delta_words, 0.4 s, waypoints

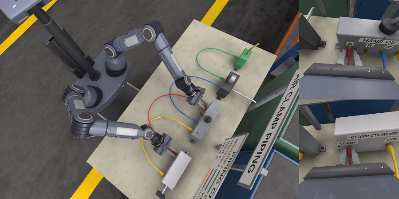R 40 1004 20, 64 62 -45, -58 0 -82, 14. L 237 1005 297, 61 67 -43, -58 0 -82, 21. Base. Camera 1062, -9 94 33, 100 10 0

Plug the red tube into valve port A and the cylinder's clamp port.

R left 2 up 1 away 2 tipaway 0 open 27 L left 1 up 2 away 1 open 19 B499500500
